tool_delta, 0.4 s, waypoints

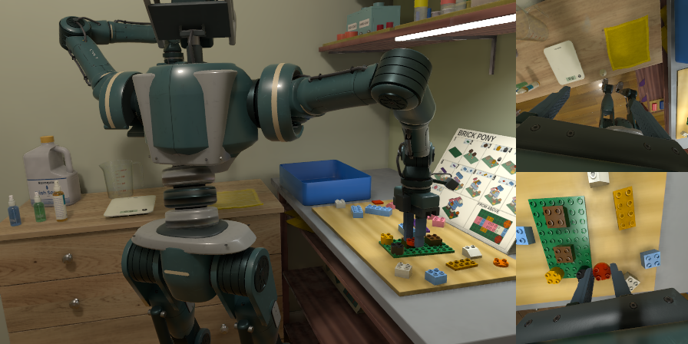R 358 396 931, 0 100 -1, 28 -1 -96, 30. L -282 63 1444, 0 100 0, 95 0 -32, 110. Base. Camera 465, -1 23 97, 100 4 0

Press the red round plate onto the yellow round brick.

R496409493500500517470 L500500500 B500500500
